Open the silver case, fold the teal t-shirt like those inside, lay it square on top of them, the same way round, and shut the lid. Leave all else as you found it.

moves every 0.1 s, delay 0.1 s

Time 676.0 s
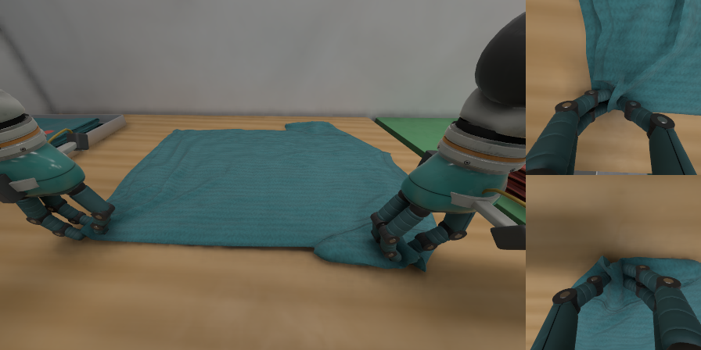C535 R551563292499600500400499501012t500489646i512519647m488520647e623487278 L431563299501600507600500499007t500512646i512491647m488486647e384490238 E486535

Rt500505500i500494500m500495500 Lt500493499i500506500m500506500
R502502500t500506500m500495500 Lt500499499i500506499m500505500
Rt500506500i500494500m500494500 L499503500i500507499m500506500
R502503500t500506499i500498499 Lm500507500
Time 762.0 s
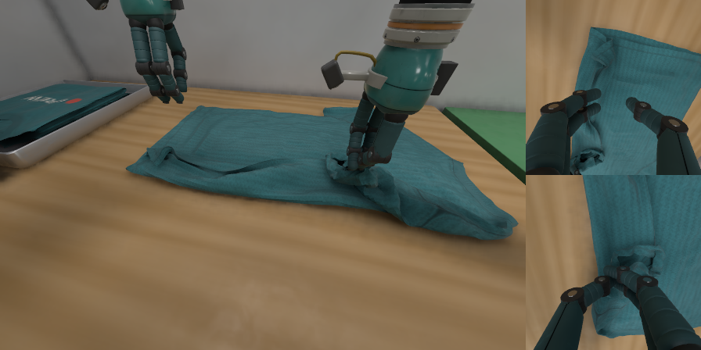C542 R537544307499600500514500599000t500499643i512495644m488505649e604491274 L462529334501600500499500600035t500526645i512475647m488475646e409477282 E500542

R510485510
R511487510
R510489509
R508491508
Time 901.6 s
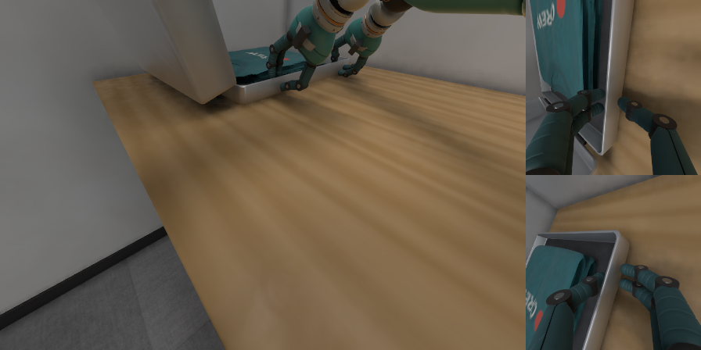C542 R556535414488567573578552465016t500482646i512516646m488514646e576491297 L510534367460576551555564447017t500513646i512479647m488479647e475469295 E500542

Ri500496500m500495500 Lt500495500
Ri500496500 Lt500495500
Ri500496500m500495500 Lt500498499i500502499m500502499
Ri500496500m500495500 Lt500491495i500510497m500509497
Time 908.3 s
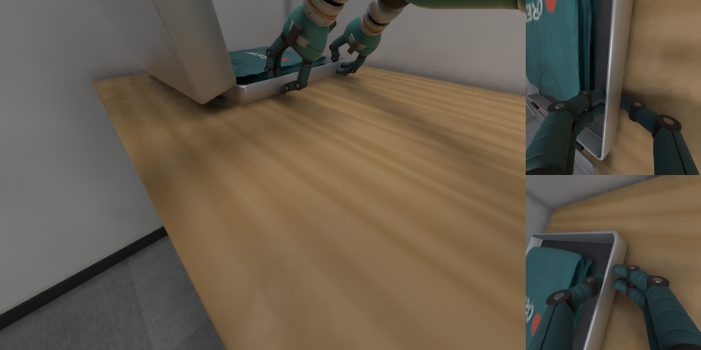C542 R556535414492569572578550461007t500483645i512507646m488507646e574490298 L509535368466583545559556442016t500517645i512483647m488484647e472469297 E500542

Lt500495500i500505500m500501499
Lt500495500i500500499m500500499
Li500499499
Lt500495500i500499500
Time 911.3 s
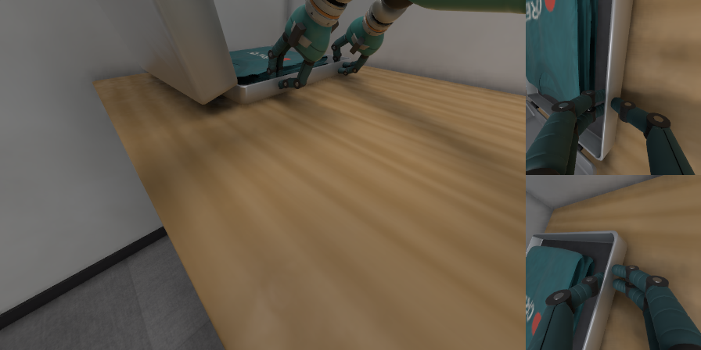C542 R557535412491569572578550462006t500482645i512506645m488505646e578492296 L510536367466583545560556442001t500504643i512487646m488487646e473469296 E500542

R507501493 L508499492
R507501493 L508499492
R507501493 L509499492t500480488i500525487
R507501493 L509499491
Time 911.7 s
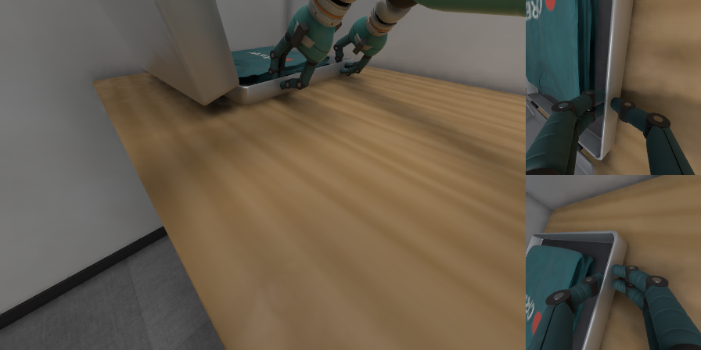C542 R558535410491569572578550462006t500482645i512505645m488505646e581493295 L511536365466583545560556442001t500504643i512486646m488486647e473469296 E500542

R507501494 L509499492
hold
L507499494
hold
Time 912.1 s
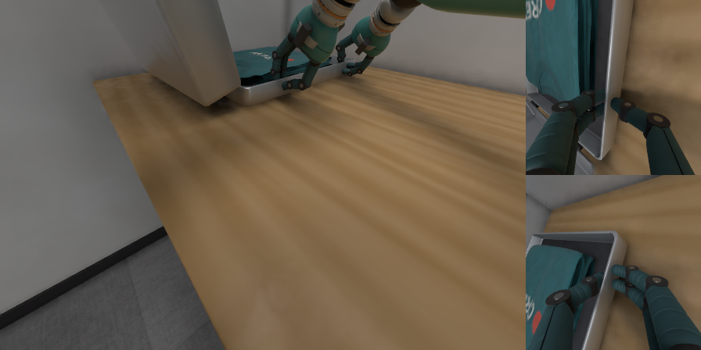C542 R560535409492569572578550461006t500482645i512505645m488505646e582494294 L512536364466583545560556442001t500504643i512487646m488486647e473469296 E500542

hold
hold
hold
E505499
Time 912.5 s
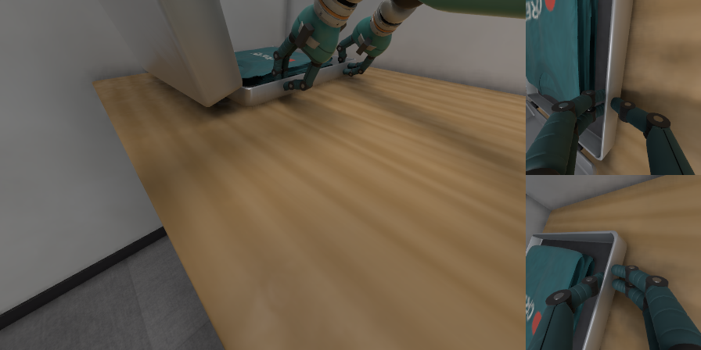C542 R560535409492569572578549461006t500482645i512505645m488505646e582494294 L513536364466583545560556442001t500504643i512487646m488487647e473469296 E500542

Lt500481489m500526486 E525496
E557491
E591486
E617482
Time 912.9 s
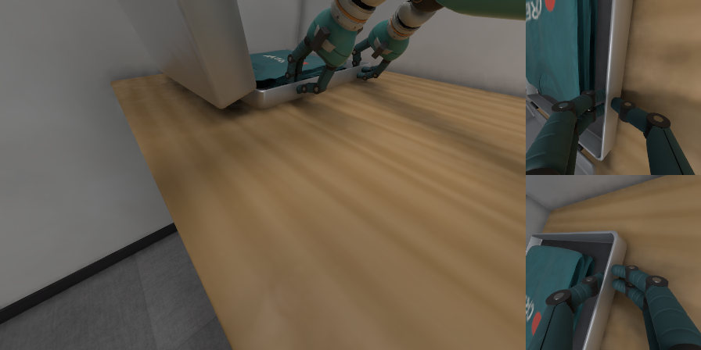C541 R593535394505569572569549447006t500482645i512505645m488505646e593495277 L538536359475583550547556432001t500505643i512487646m488487646e486469300 E511540

E627481
E619482
E594486
E558491
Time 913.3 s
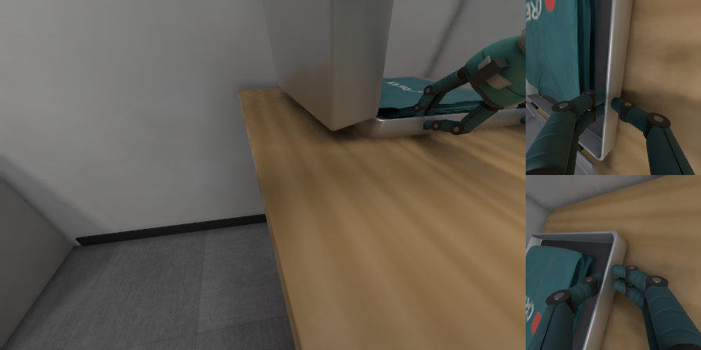C537 R657537335537569562538549422006t500482645i512505645m488505646e605496231 L592538328501583556512555418001t500505643i512487646m488487646e519471298 E537536

hold
Rt500530484i500483491m500478488
hold
hold
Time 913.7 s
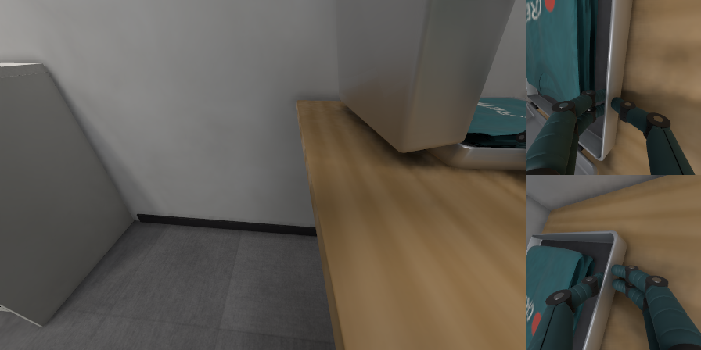C535 R670537311545569556527549417006t500482645i512505645m488505646e604497215 L605538313509583555500555417001t500505643i512487646m488487646e529471295 E546535

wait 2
Lt500481490i500525486 E498500
E482498
E453495
E418491
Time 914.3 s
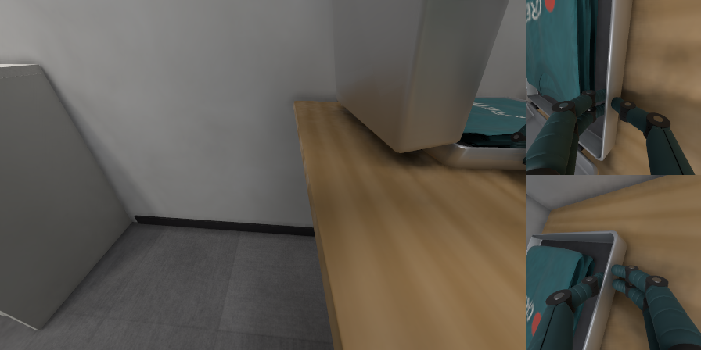C535 R661537329539569560535549420006t500482645i512505645m488505646e605497226 L596538324503583556509555417001t500505643i512487646m488487646e522471297 E540534

E389488
E375487
E377487
E397489
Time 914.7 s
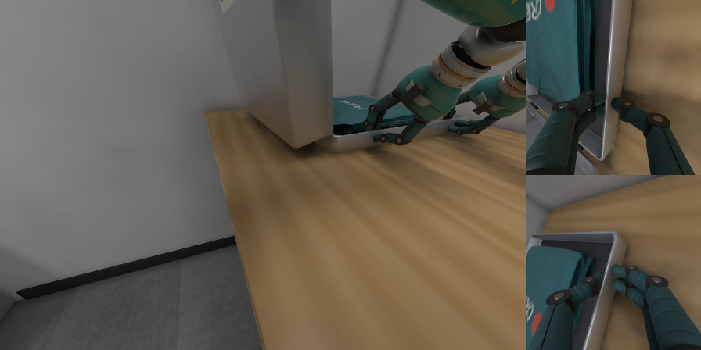C532 R601538389509569571567549444006t500482645i512505645m488505646e596498272 L545539356478583551544555429001t500505643i512487646m488487646e490472300 E514532

E431492
hold
Lt500482490m500526485
hold
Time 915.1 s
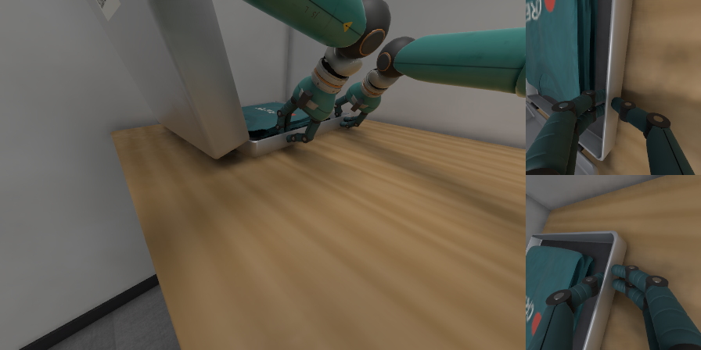C530 R561539408492569572578549461006t500482645i512505645m488505646e583499293 L514540363467583545559555442001t500505643i512487646m488487646e474473295 E500530

hold
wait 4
B499501499
B499503497
Lt500482491i500526485 B499504496
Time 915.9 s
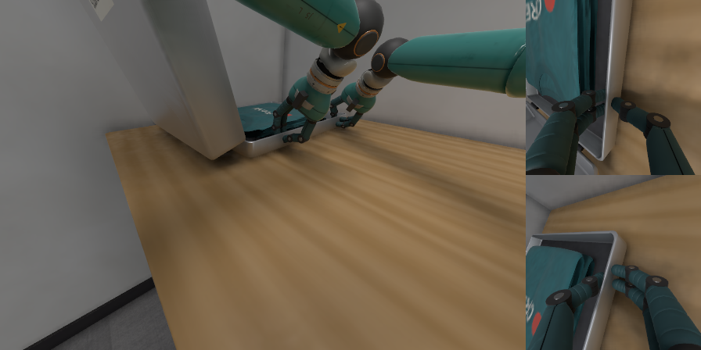C530 R560539408491569572578549462006t500482645i512505645m488505646e582498293 L513540363466583545560555442001t500505643i512487646m488487646e473473295 E500530

B498505495
B497506494
B497508493
Rt500530482i500484492m500479488 L501500498 B497509492
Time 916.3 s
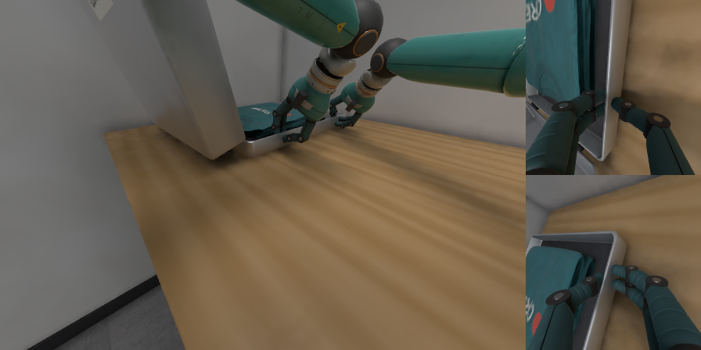C530 R559539409491569572578550462006t500482645i512505645m488505646e582498294 L513540363466583545560555442001t500505643i512487646m488487646e473473295 E500530

B496510491
B496510491
B496511490
B496512489
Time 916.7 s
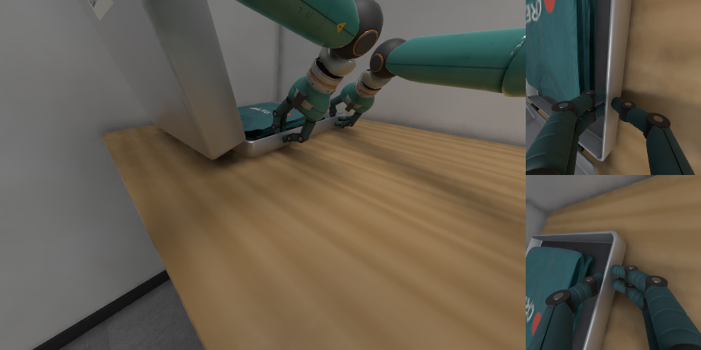C530 R559539409491569572578550462005t500481645i512504645m488504645e582498294 L513540363466583545560556442001t500505643i512487646m488487646e474473295 E500530

Ri500486493m500480489 B495513488
B495514487
B494515486
B494515486
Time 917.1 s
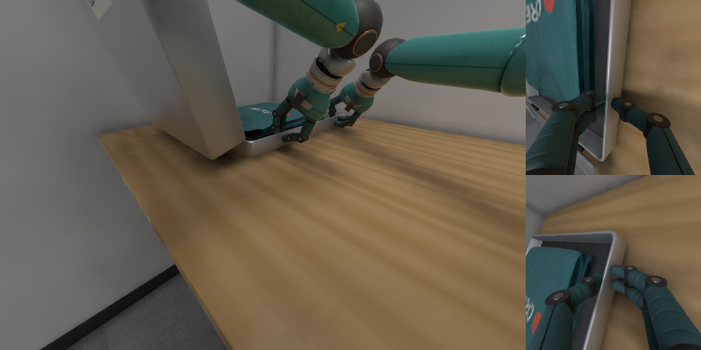C530 R559539409491569572578550462005t500481645i512503644m488503645e582498294 L513540363466583545560555442001t500505643i512487646m488487646e474473295 E500530

Rt500532482i500488494m500482490 B494515486
Rt500531483i500483490m500481489 Lt500483492m500527485 B494516486
B494516486
B495516486
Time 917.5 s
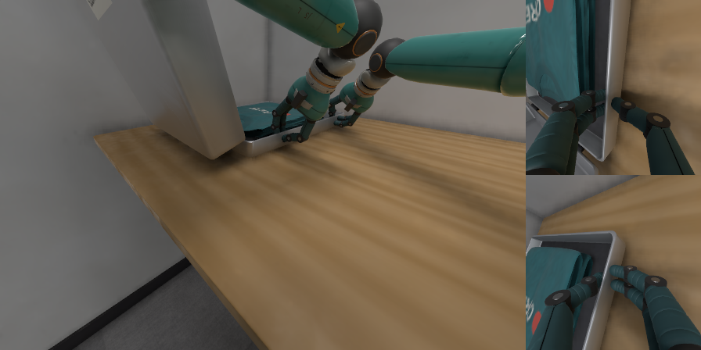C530 R559539409491569572578550462005t500480645i512502644m488503644e581498294 L513540363466583545560555442001t500505644i512487646m488487646e473473295 E500530

B495516485
B494516485
B494516486
B494515486
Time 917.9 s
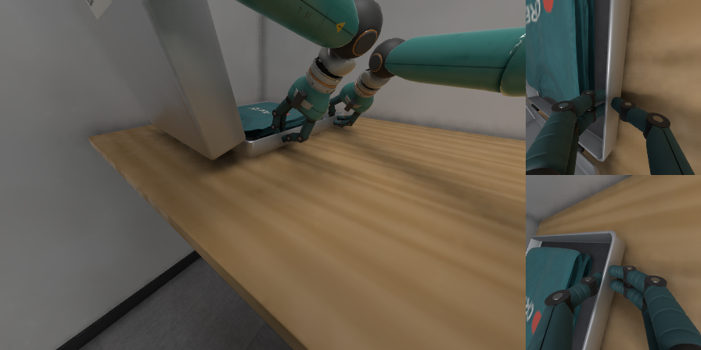C530 R559539409491569572578550462004t500480646i512501643m488502644e581498294 L513540363466583545560555442001t500505644i512487646m488487646e473473295 E500530

B495515487
B495515487
B495514487
Li500527484m500527484 B495513488
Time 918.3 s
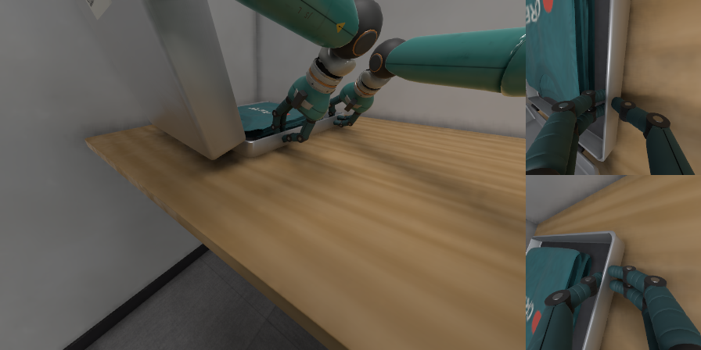C530 R559539409491569572578550462004t500480646i512501642m488501643e582498294 L513540363466583545560555442001t500505644i512487646m488487646e474473295 E500530

B495512489
B495512489
B496511490
B497510491
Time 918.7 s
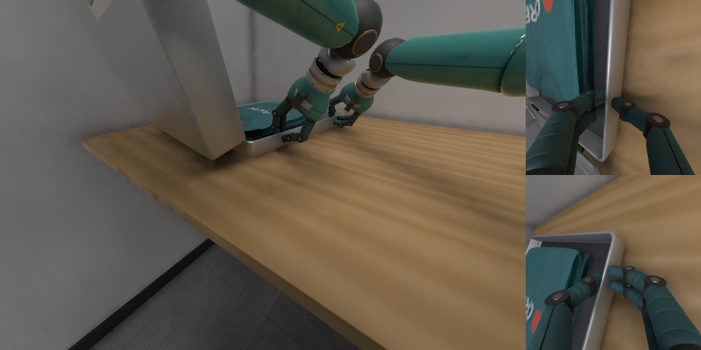C530 R559539409491569572578550462004t500479646i512500642m488501643e582498294 L513540363466583545560555442001t500505644i512487646m488487646e473473295 E500530

B497509492
B497508493
B497506494
B498505495
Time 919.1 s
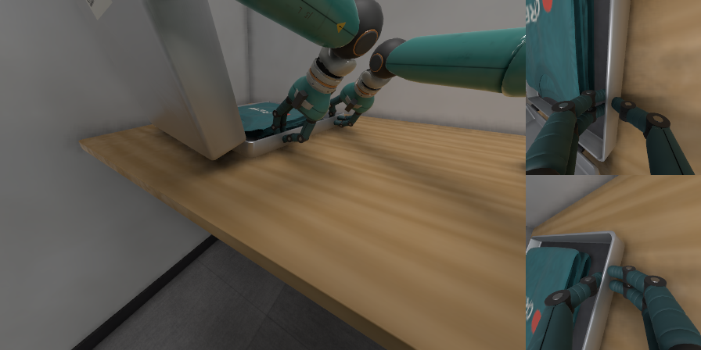C530 R559539409491569572578550462004t500479646i512500642m488501643e582498294 L513540363466583544560555442001t500505644i512487646m488487646e474473295 E500530

B499504496
B499503498
hold
hold
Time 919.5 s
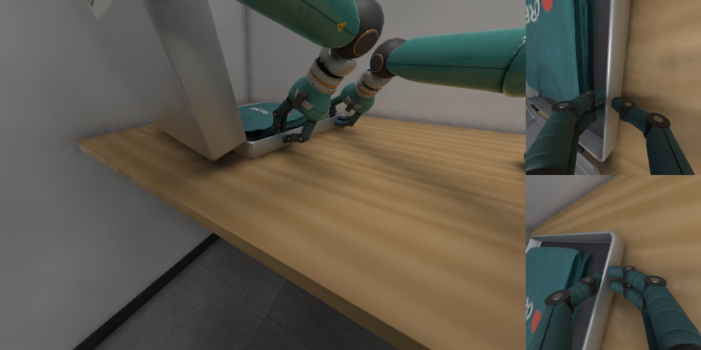C530 R560539408491569572578549462004t500479646i512500642m488501643e582498294 L513540363467583544560555442001t500505644i512487646m488487646e473473295 E500530

hold
hold
hold
hold
R500500500500500500500 L500500500500500500500
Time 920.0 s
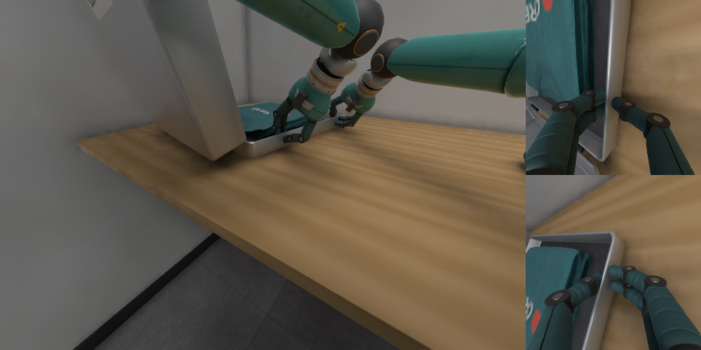C530 R560539408492569572578549461004t500479646i512501642m488501643e582498294 L513540362467583544560555442001t500505644i512487646m488488646e473473295 E500530

hold
hold
hold
hold
hold
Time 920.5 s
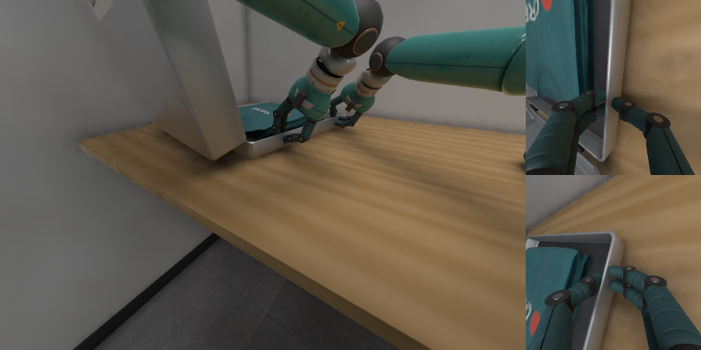C530 R560539408493570571578548460004t500480646i512501642m488501643e582498294 L513540362467584544560555441001t500505644i512487646m488488646e473473295 E500530

hold
hold
hold
hold
Lt500483492i500528483
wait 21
B500501499
B499502497
B498504496
B498506494
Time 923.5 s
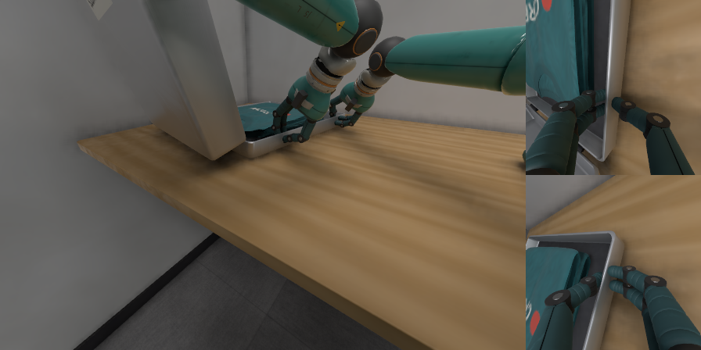C530 R559539408493570571578548460004t500480646i512501642m488501643e581498294 L513540363467583544560555442001t500505644i512487646m488488646e473473295 E500530

B498507493
B498508492
B497509491
B496510489
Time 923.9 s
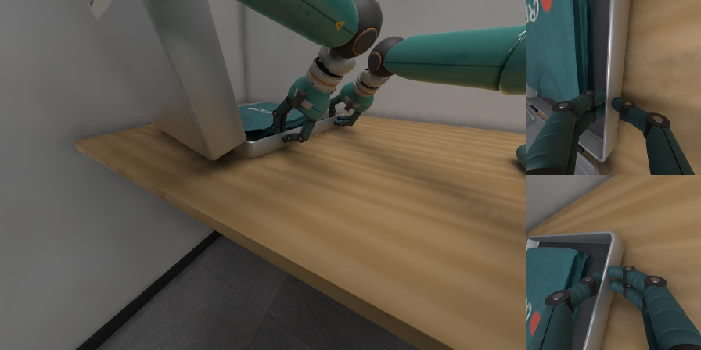C530 R559539409493570571578548461004t500480646i512500642m488501643e581498295 L513540363467583544560555442001t500505644i512487646m488488646e473473295 E500530

B496511488
B496513487
Ri500487493m500484491 B496513487
Li500529482 B496514486
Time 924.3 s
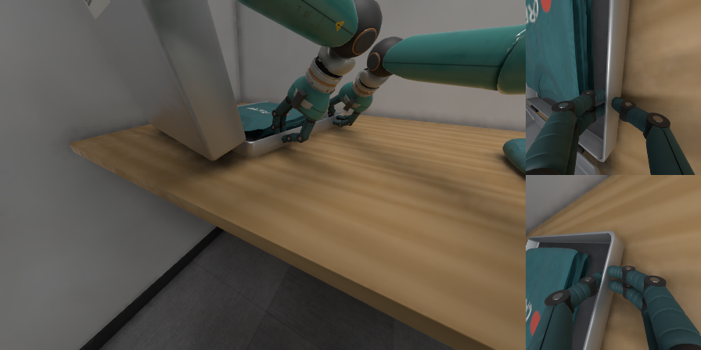C530 R559539409492570571578548461003t500479646i512500642m488501643e581497294 L513540362467584544560555442001t500505644i512487646m488488646e473473295 E500530

B496515485
B495515485
B495515484
B495516484
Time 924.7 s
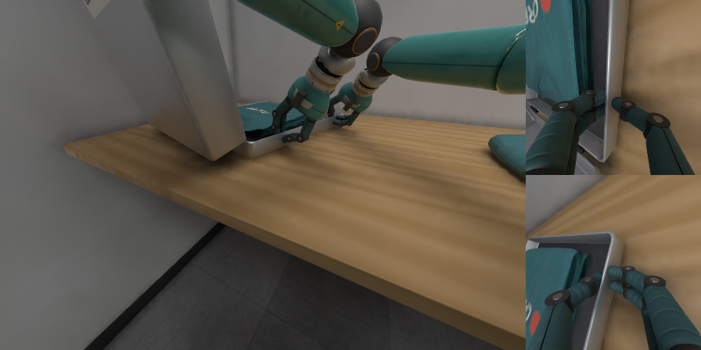C530 R558539409492570571578548461003t500479646i512499642m488500643e581497295 L513540362467584544560555442001t500505644i512487646m488488646e473473295 E500530

B495516484
B495516484
B495516484
B495516484
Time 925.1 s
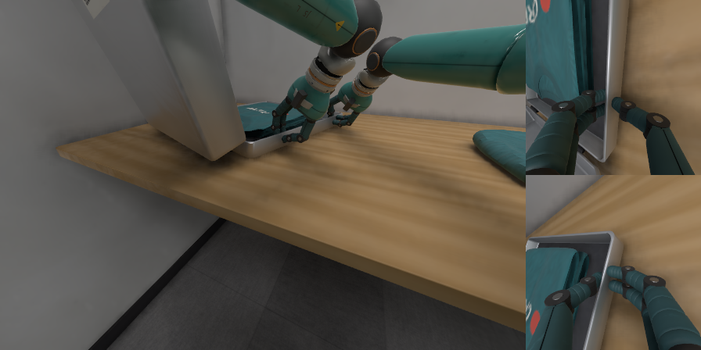C530 R558539409492570571578548461003t500479646i512499642m488500643e581497295 L513540362467584544560555442001t500505644i512487646m488488646e473473295 E500530

B495516485
B496515485
B496514486
B496514486
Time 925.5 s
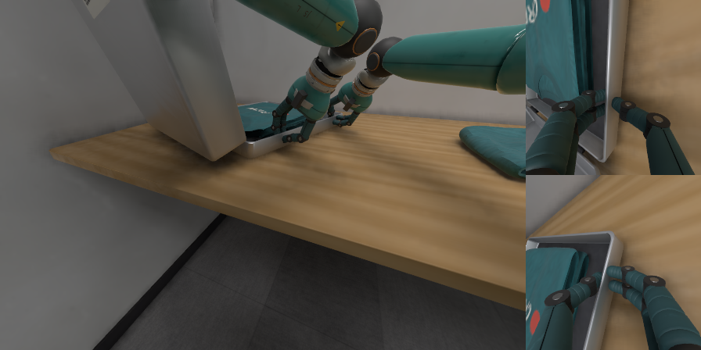C530 R558539409492570571578548461003t500479646i512499642m488500643e581497294 L513540362467584544560554442001t500505644i512487646m488488646e473473295 E500530

B496513487
B496512488
B496511489
B497509491
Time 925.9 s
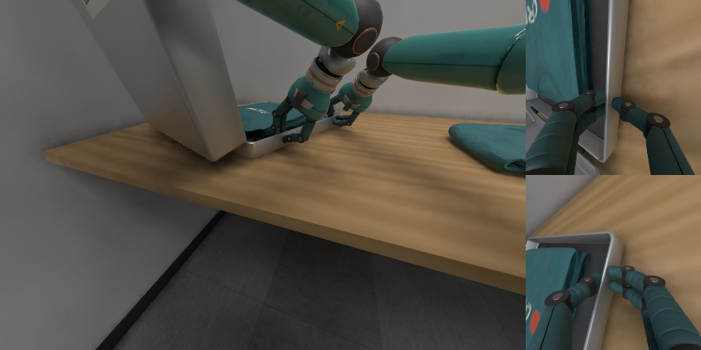C530 R558539409492570571578548461003t500479646i512499642m488500642e580497294 L513540362467584544560554442001t500505644i512487646m488488646e473473295 E500530

B498508492
B498507493
B498506494
B498505495
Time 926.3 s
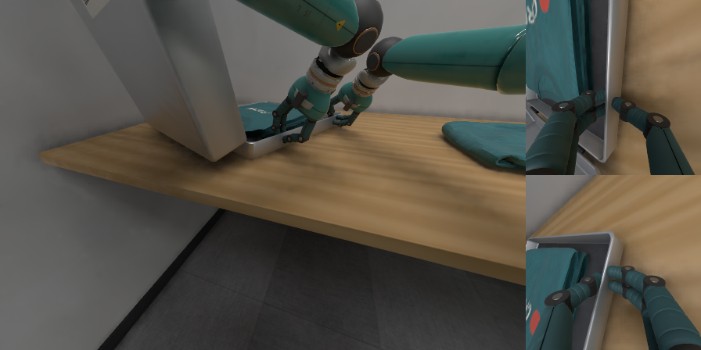C530 R558539409492570571578548461003t500479646i512499642m488500642e581497294 L513540362467584544560554442001t500506644i512487646m488488646e473473295 E500530

B499504496
hold
hold
B500501499
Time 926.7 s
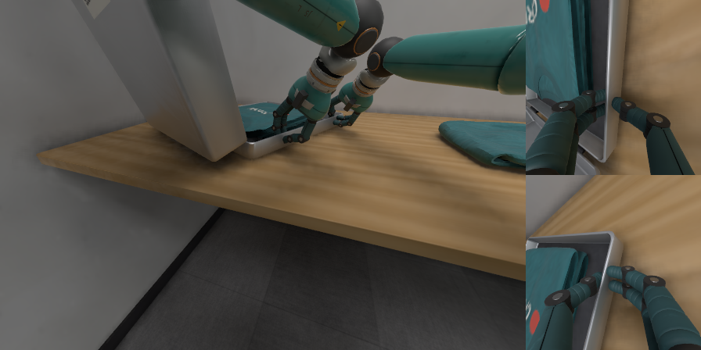C530 R559539408493570571578548461003t500479646i512499642m488500642e581498294 L513540362467584544560554442001t500506644i512487646m488488646e473473295 E500530

B499503498
B499505496
B499506494
B499507492
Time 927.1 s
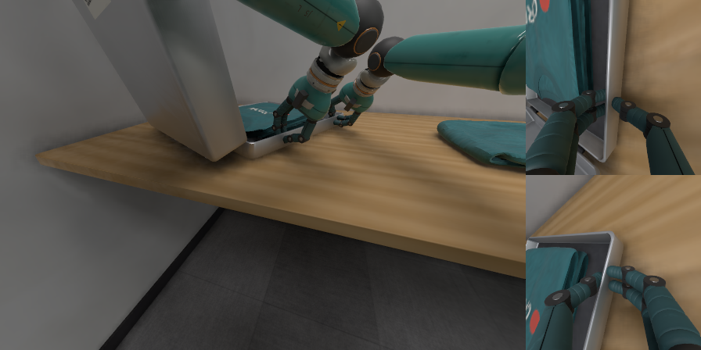C530 R559539409492570571578548461003t500479646i512499642m488500642e581498295 L513540362467584544560554442001t500506644i512487646m488488646e473473295 E500530

B499509491
B498510490
B498511488
B498512487
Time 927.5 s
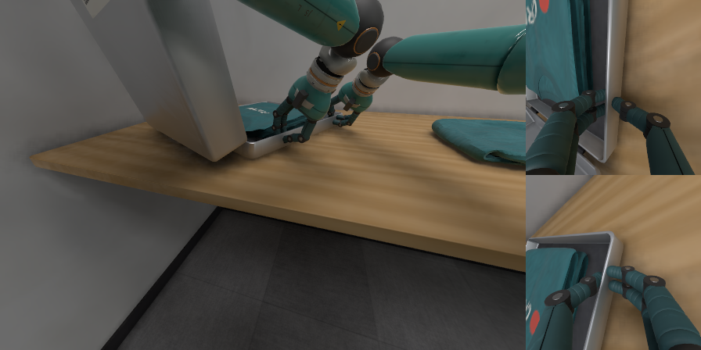C530 R558539409492570571578548461003t500479646i512499641m488500642e580497294 L513540362467584543560554442001t500506644i512487646m488488646e473473295 E500530

B498513485
B497514485
Rm500485492 B497515484
B498516484
